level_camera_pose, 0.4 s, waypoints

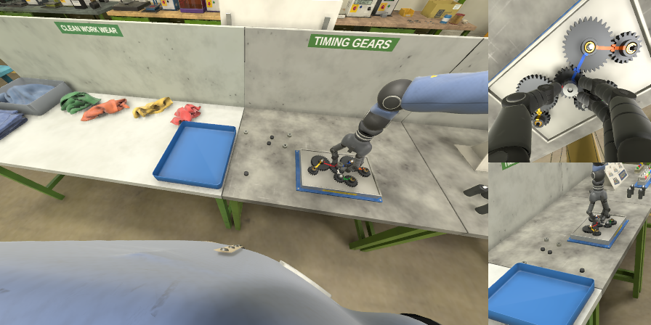R 461 639 455, 0 100 0, 66 0 -75, 29, tips 0 -26 176, 15 25 178, -15 25 178. Base. Camera 714, 0 81 58, 100 1 0
R615660364500600500566500425029t500500500i500500500m500500500 B500500500

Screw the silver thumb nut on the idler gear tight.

R615660363500600500600500492029
